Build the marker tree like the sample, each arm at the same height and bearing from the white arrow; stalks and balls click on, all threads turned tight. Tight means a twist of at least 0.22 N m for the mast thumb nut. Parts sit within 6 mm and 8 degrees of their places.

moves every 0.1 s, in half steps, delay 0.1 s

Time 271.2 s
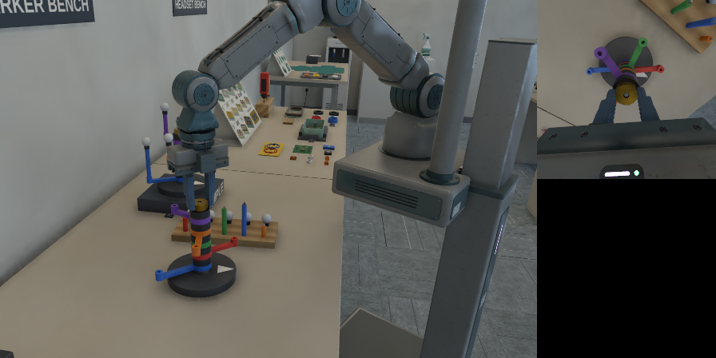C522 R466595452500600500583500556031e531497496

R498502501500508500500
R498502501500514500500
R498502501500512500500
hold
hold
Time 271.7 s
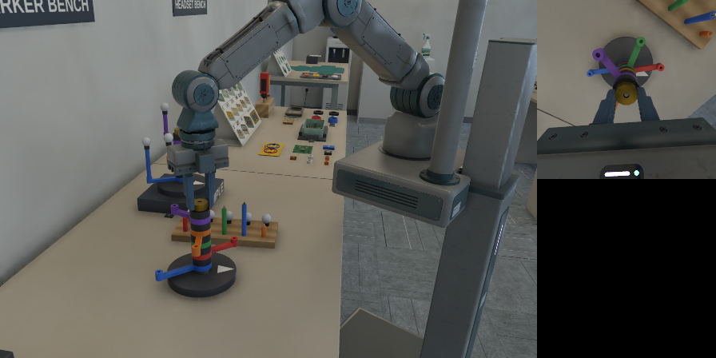C522 R466595452500600500586500551031e532497495

hold
hold
R498502501500504500515
hold
R500500500
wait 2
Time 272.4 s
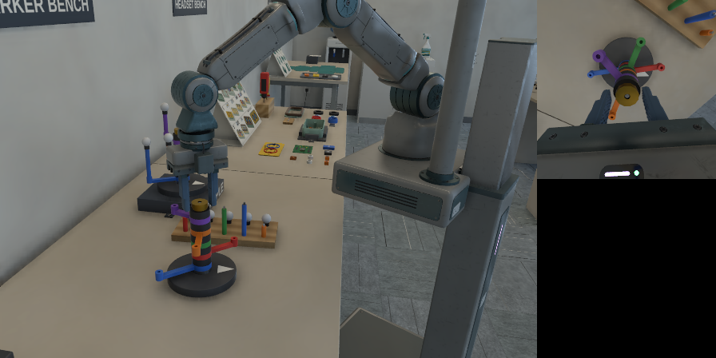C522 R466595452500600500587500550046e532497495

hold
R495496512
R487490527
R476484547500494500500
R467488564500486500497
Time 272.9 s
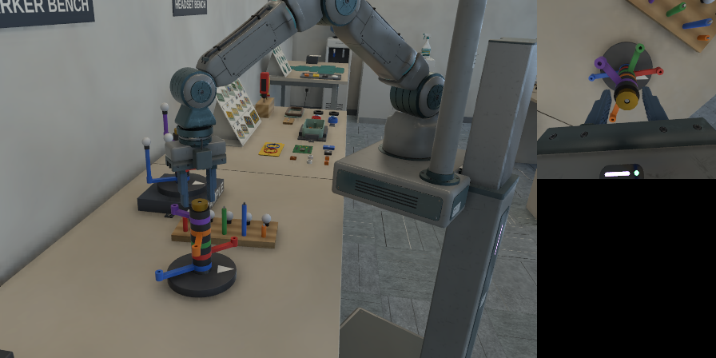C522 R463593457500600500586500551046e531496498

R465506579500470500500
R466526587500452500495
R469548591500434500500
R472566590500422500497
R478574586500418500500
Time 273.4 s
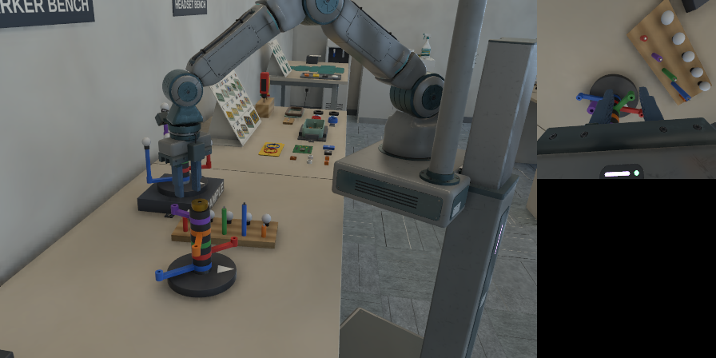C522 R454602480500600500551500586035e522498512

R478574580500422500500
R482568566500436500500
R488560550500452500500
R493544527500472500500
R497528511500488500497
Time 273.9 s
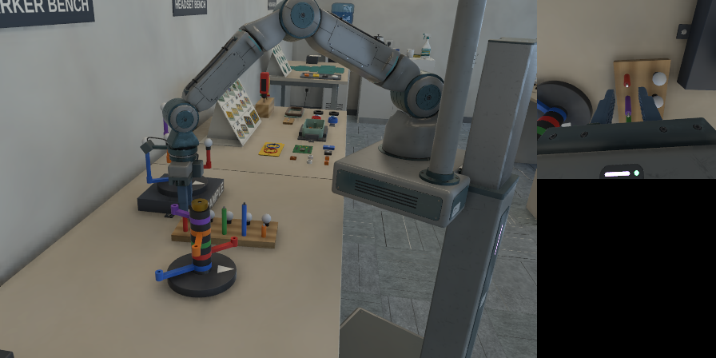C522 R449619496500600500501500600035e514508524

R499512504
R501504502500498500500
hold
hold
hold
hold
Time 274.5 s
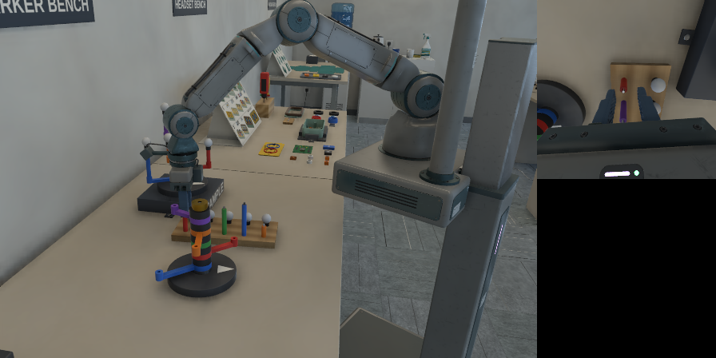C522 R449621497500600500498500600032e513509524

R499506498
R497514497
R494526495
R495534497
R498534499
R498522501
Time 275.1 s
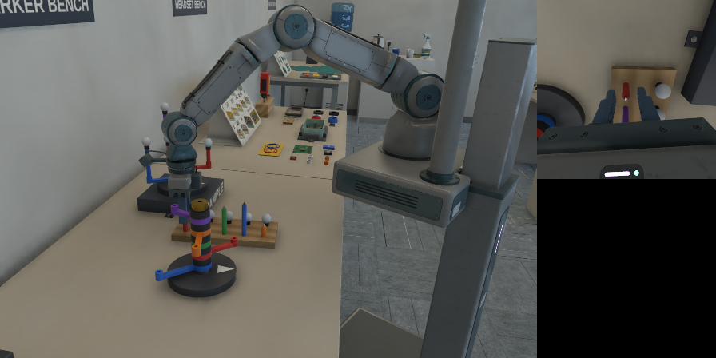C522 R448626496501600500498500600032e511513523

R500510500
hold
hold
R500500500500502500468
hold
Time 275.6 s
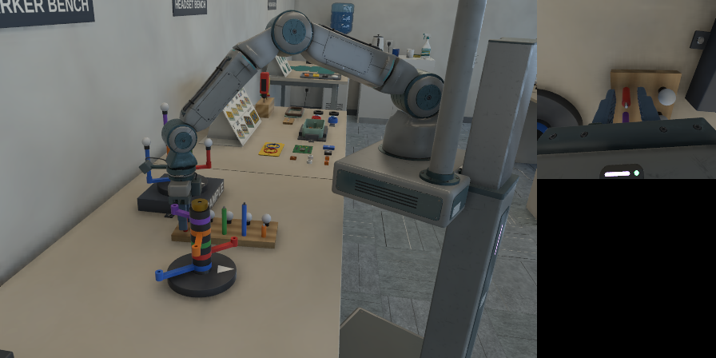C522 R448629496500600500498500600029e510515522

hold
hold
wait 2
R502496499
R502490499
R500482500
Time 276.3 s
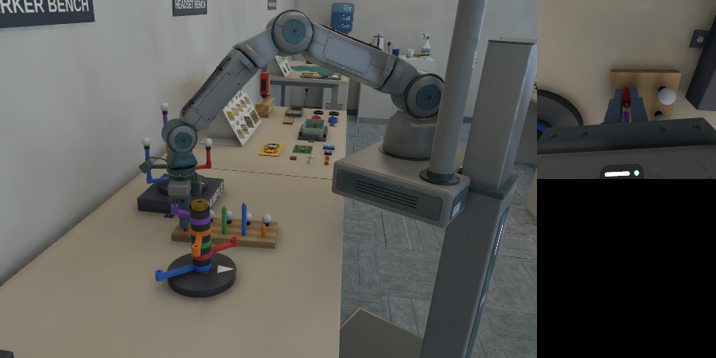C522 R448629496500600500499500600010e511515522

R500474500
R505464496500498500500
R512456490500496500500
R527446477500494500500
R542440460500490500500
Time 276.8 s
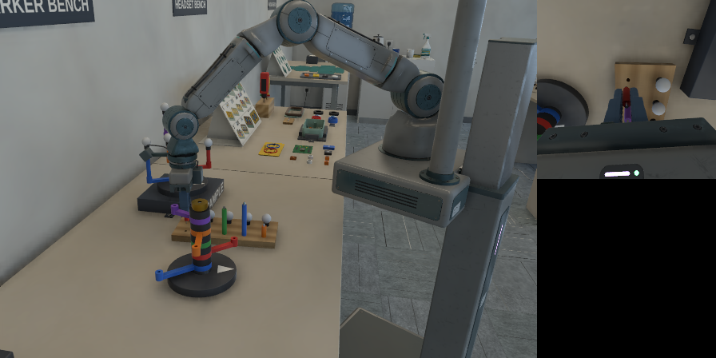C522 R451618493500600500496500600010e515506522

R560442442500484500500
R574448432500480500500
R582460425500480500500
R583476423500480500500
R576494427499480498500
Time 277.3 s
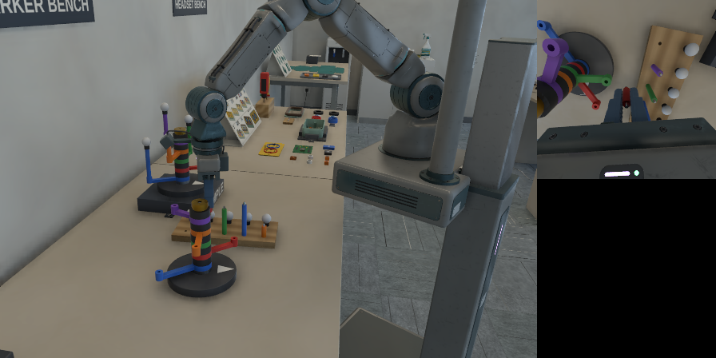C522 R471606474499600500479500598010e526492514

R567506436499482498500
R548516457500488500500
R529518472500494500500
R513516488
R503510497
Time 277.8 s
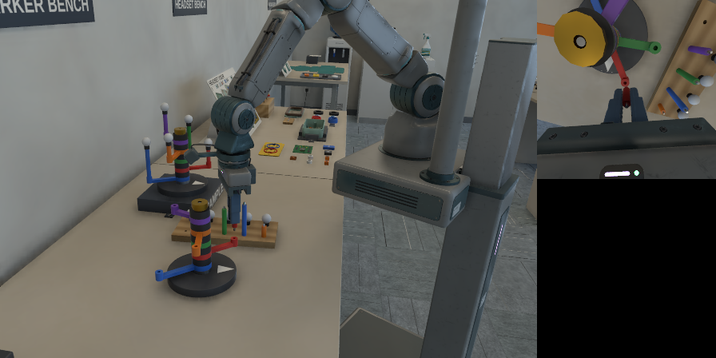C522 R482609463500600500470500595010e529491508

R501504502500498500500
hold
R500498500500500500500
hold
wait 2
R498506501
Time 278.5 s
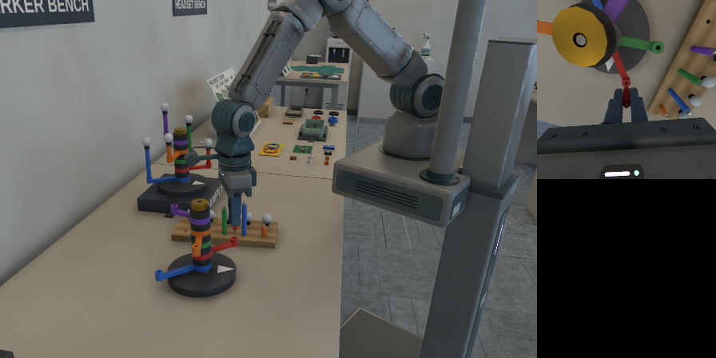C522 R482610463500600500469500595010e529492508

R498512501
R498516499
R498518499
R500516500
R500512500
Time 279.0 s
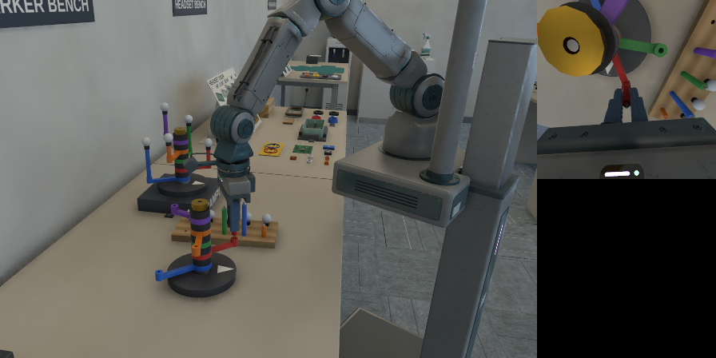C522 R482614463500600500469500595010e527494507

hold
hold
hold
R500508500
R500516500
R500518500
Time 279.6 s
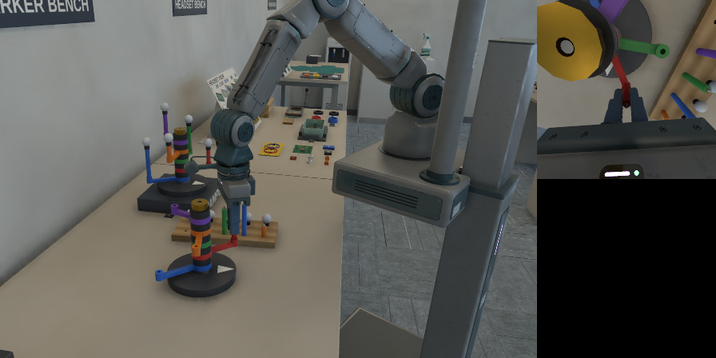C522 R482616463500600500469500595010e527495506

R501520502
R501522502
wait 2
R501514502
R501508502
R501502502
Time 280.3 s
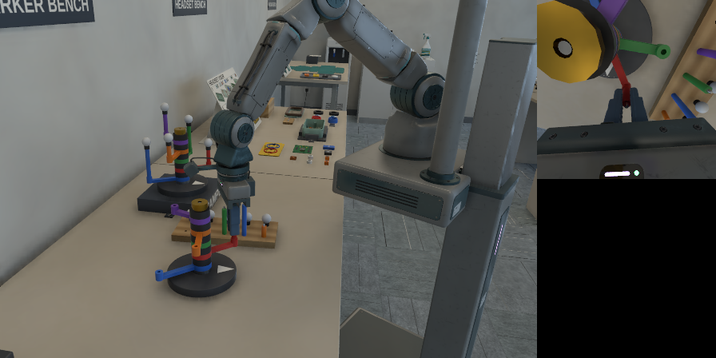C522 R482616463500600500469500595010e527495506

R501496502
hold
hold
R501498502
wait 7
R500500500500500500519
hold
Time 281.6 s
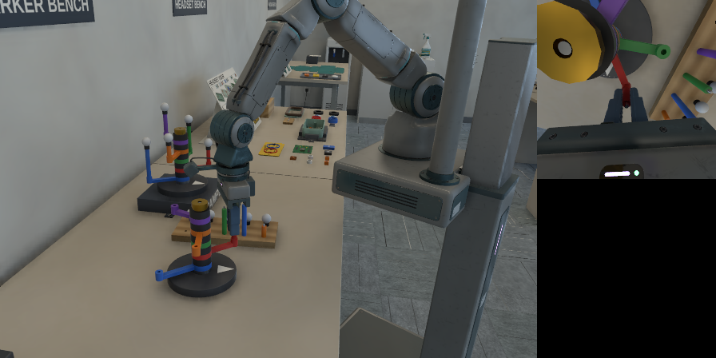C522 R482616463500600500469500595010e527495507

hold
hold
hold
hold
R515490510
R530482524
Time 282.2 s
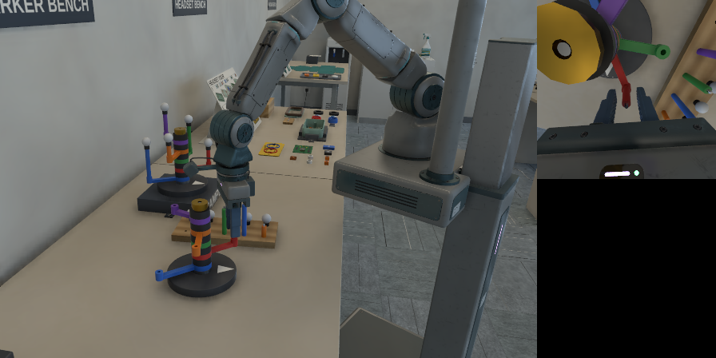C522 R483615464500600500469500595029e527494507

R547474546
R558476568500500500506
R555486592
R543498610500500500504
R530512621
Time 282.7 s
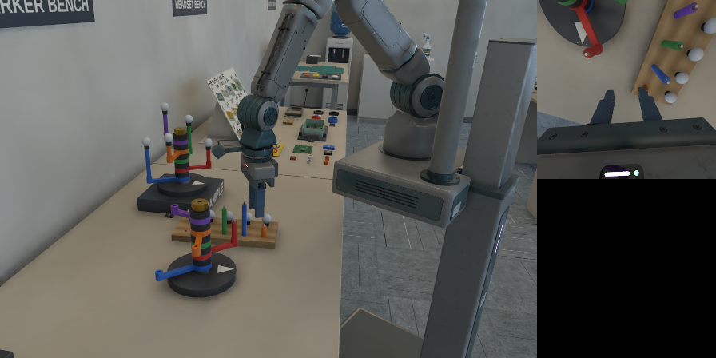C522 R496611484499600500469500595039e535481518

R522522617
R517534591
R510542562
R505540532
R501530510500500500503
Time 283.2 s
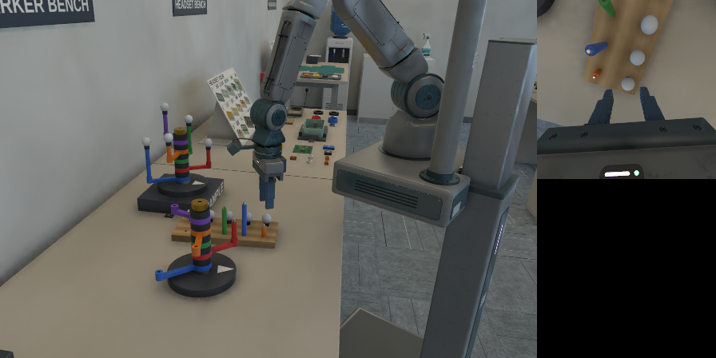C522 R499620506500600500469500595039e532482527

R501516502
hold
R500500500
hold
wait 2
R500508500
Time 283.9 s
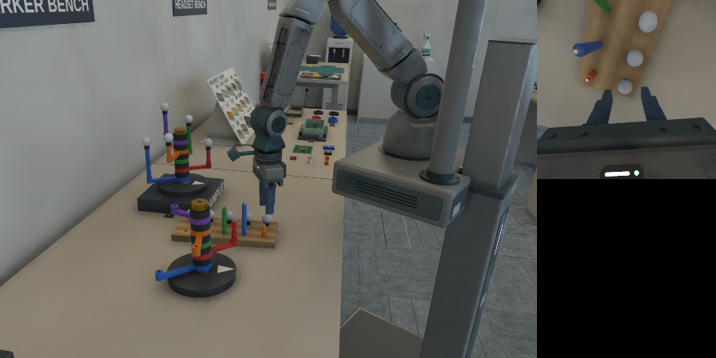C522 R499622506500600500469500595042e531484526

R499518498
R499530498
R499536498
R499532498
R500522500
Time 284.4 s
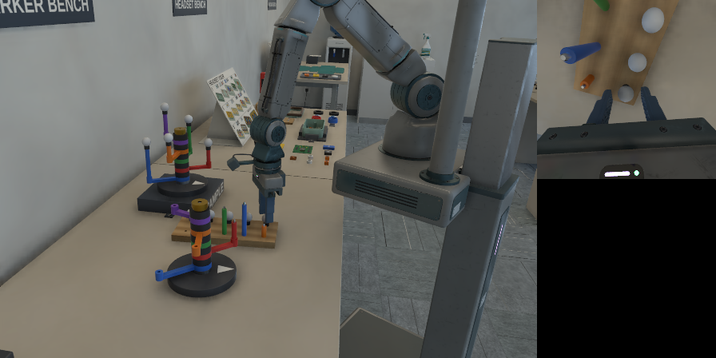C522 R499630505500600500469500595042e526489523

hold
R500502500
hold
R500500500502500499460
R500500500502500499460
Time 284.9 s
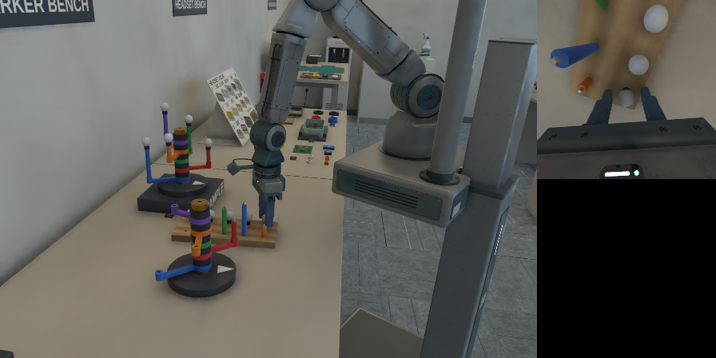C522 R499631506500600500469500595037e525490522

R500500500500500500463
hold
hold
hold
R500494500
R500488500
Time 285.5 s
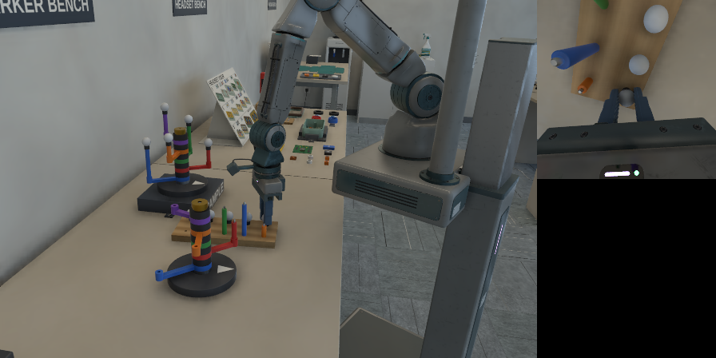C522 R499631506500600500469500595021e525490522

R502480499
R501472498
R497460488
R493450475
R485442450
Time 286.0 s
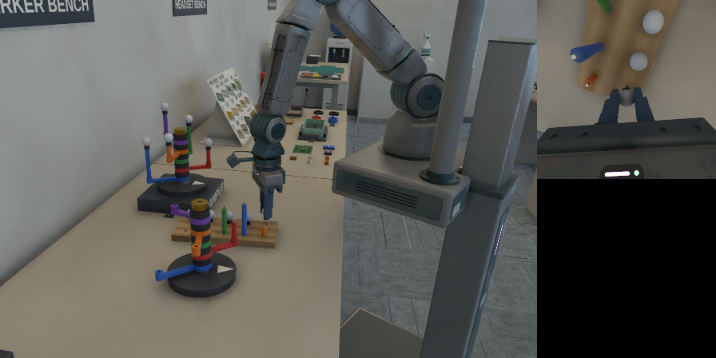C522 R499623504500600500469500595021e531484524

R477436423
R471434404
R469434396
R465438396
R463446403
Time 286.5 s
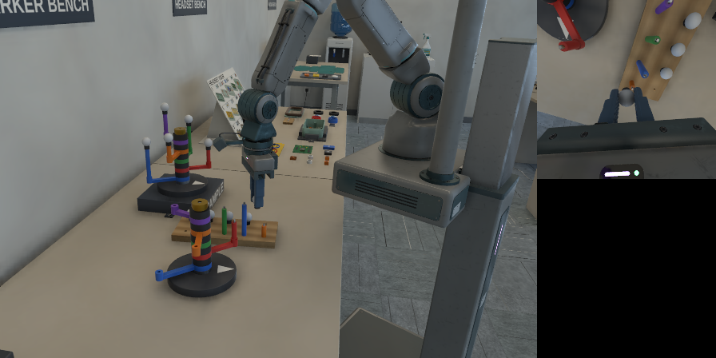C522 R492605481500600500469500595021e536481516

R461466420
R461486439
R468500464
R480506481
R490504495
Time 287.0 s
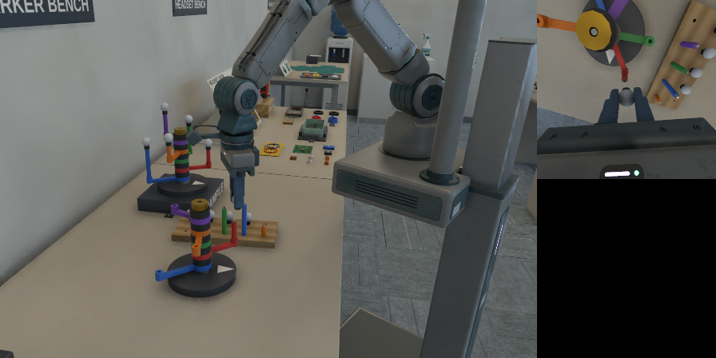C522 R482599463500600500469500595021e533486510

hold
hold
R500500500
hold
R500506500
R501514502
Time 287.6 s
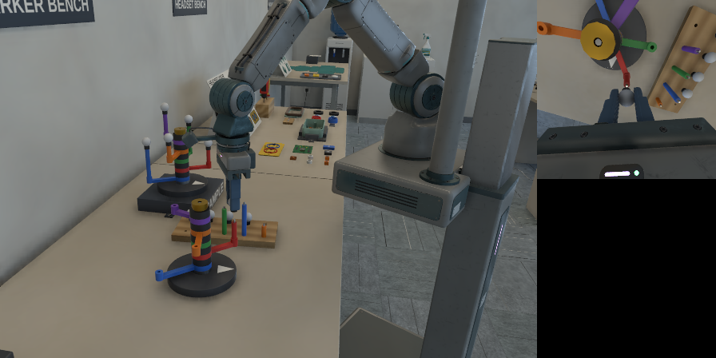C522 R482600463500600500469500595021e532487510

R501522502
R502524501
R502522501
R500516500
hold
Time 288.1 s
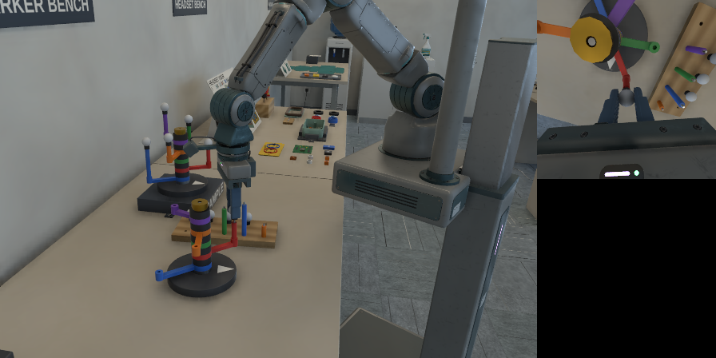C522 R482605463500600500469500595021e530490508

hold
hold
hold
R500506500
R500512500
R500512500
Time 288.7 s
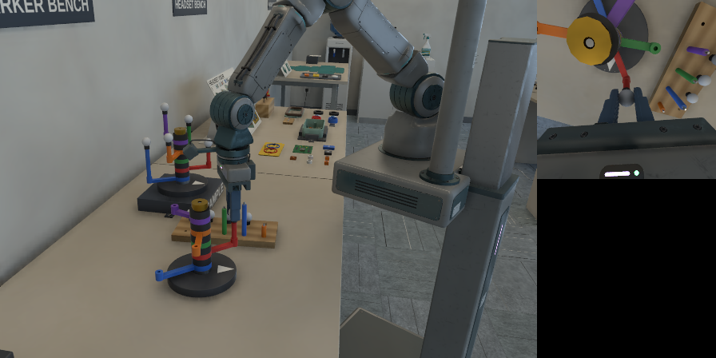C522 R482607463500600500469500595021e530490508

R500512500
R500514500
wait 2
R500508500
R500504500
R500500500
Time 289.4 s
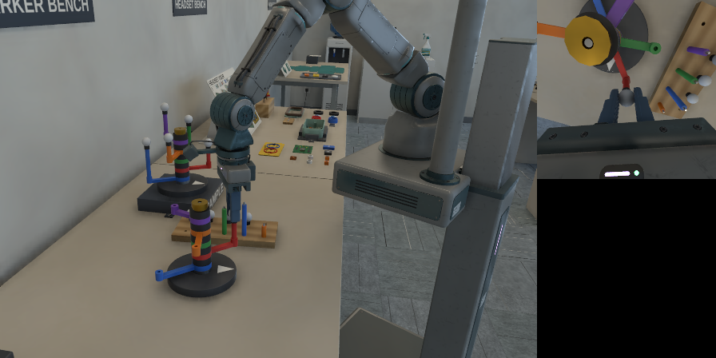C522 R482607463500600500469500595021e530490508

R500498500
R500496500
hold
hold
R500500500
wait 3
R500500500500500500519
hold
hold
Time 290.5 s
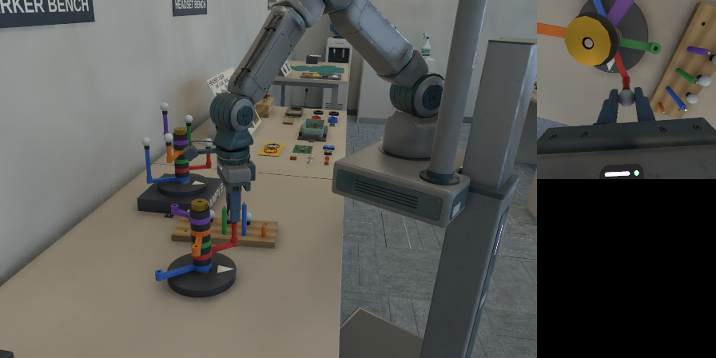C522 R482607463500600500469500595040e530490508

hold
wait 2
R507482504
R514464511
R522452525
R525454541498498501496
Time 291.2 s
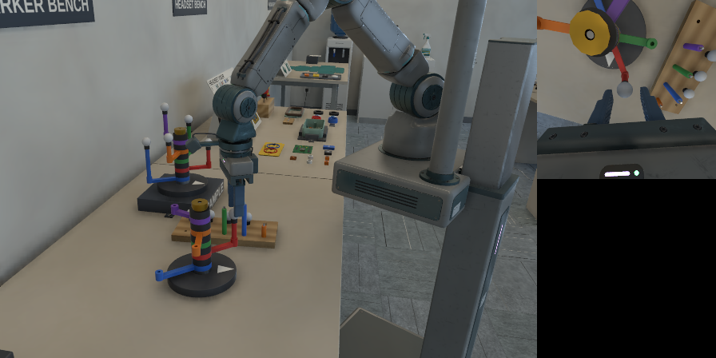C522 R484600466500600500469500595040e534485511

R518482561498496501500
R509516581500494500493
R499544588501492498500
R495554583499492498500
R496546564500494500500
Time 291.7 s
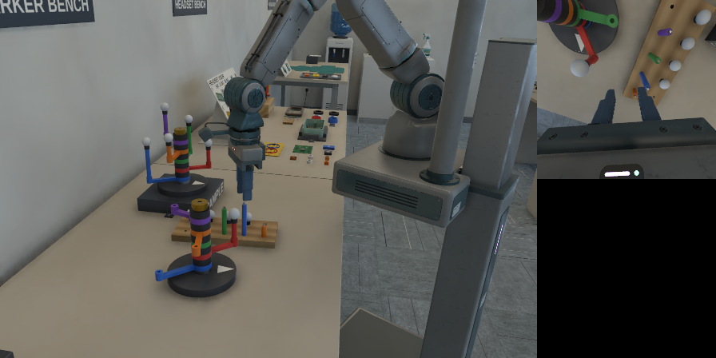C522 R486604484500600500464500593033e535481520

R497528540
R499514517500498500500
hold
hold
R500498500
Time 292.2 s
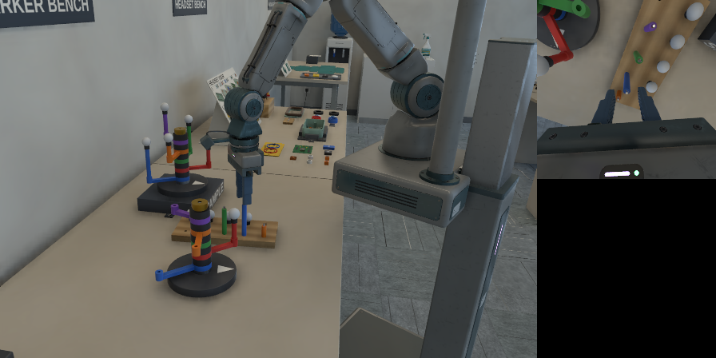C522 R486609492500600500461500592033e532483524

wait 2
R500508500
R500518500
R501530502
R499538502
R501532502
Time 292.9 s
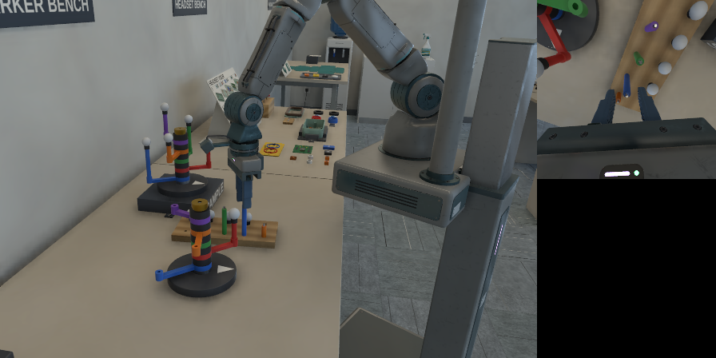C522 R486614492500600500461500592033e529486523

R500522500
R500510500
hold
hold
R501500502500500500467
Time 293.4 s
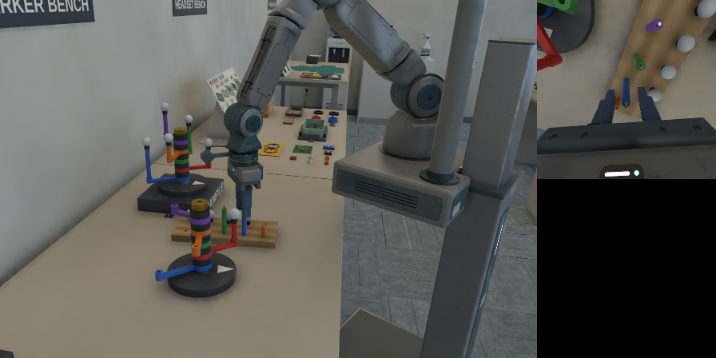C522 R485618492500600500461500592033e527488522

hold
hold
hold
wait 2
R500496500
R500490500
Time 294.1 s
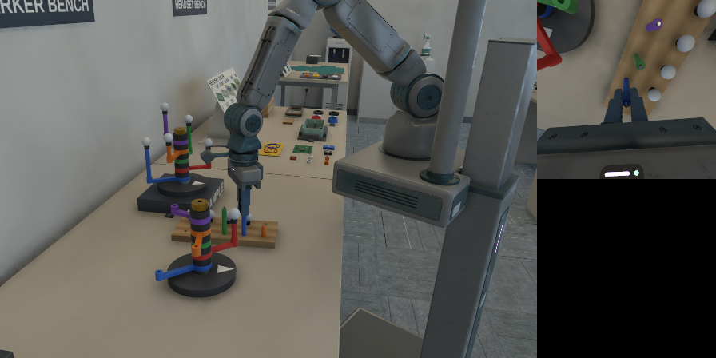C522 R485618492500600500461500592010e527488522

R502482499
R502474499
R499464498
R497452497
R490436488
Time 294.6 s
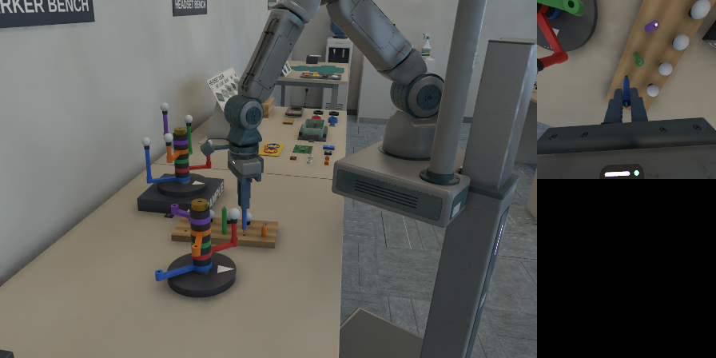C522 R485611492500600500461500592010e531483524

R481422479
R470412461500502500500
R457410448
R450416438500502500500
R442424432500502500500
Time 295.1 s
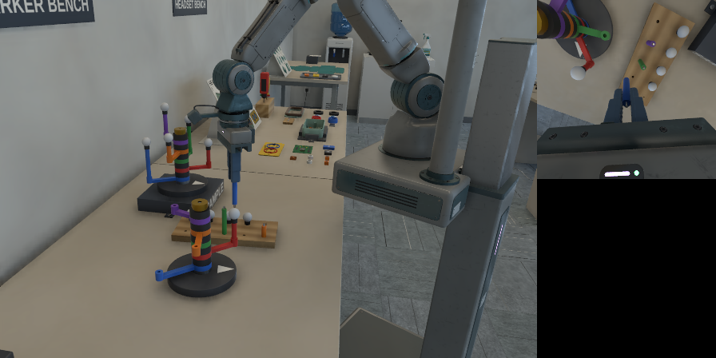C522 R478589482500600500463500593010e536479522

R437438423500504500500
R433454416
R428476413500502500500
R426494413501504502500
R431514416
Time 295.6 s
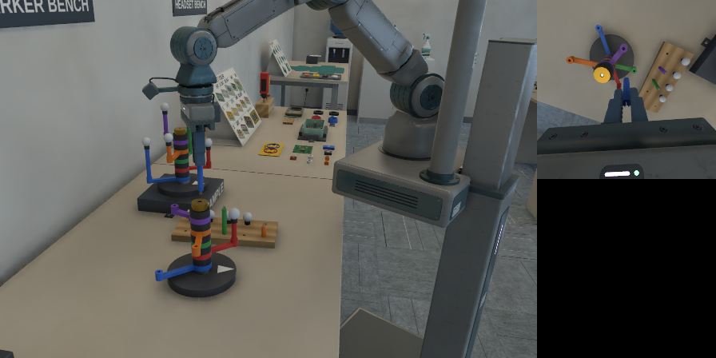C522 R460576460501600500465500594010e526495508

R437528421499502502500
R448546432499502502500
R459564441
R477574457501502502500
R491578476
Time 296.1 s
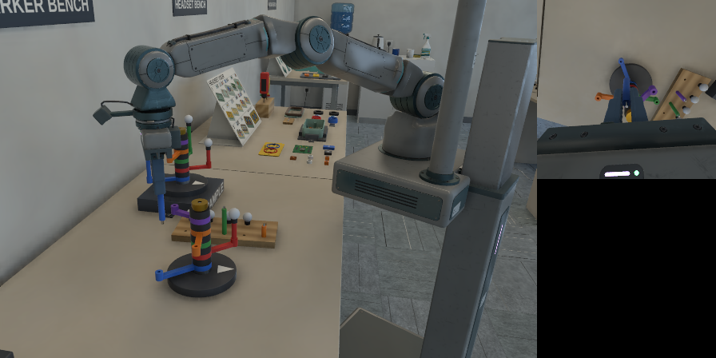C522 R447585443500600500468500595010e519522493

R497570488498502501500
R498562494
R499546496
R500530500
R501514502
